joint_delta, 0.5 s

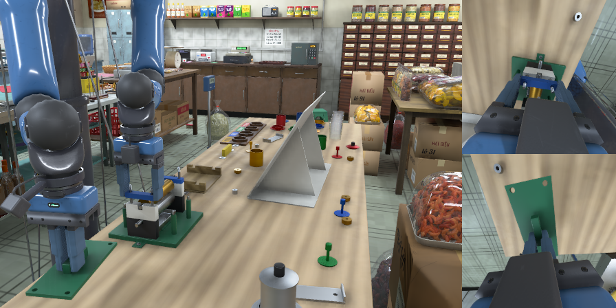R joints 30 19 86 0 -104 -143, 488 -451 922, 1 0 -100, 92 40 1, 13. L joints -52 29 73 0 -102 -23, 405 -199 940, 0 0 -100, -97 -26 0, 71. Torso joints 770. Base. Camera 1010 -815 1273, -50 82 -28, 85 52 1

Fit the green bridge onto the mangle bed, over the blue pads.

R500500501500498500487 L500497481500524500490 B500500500
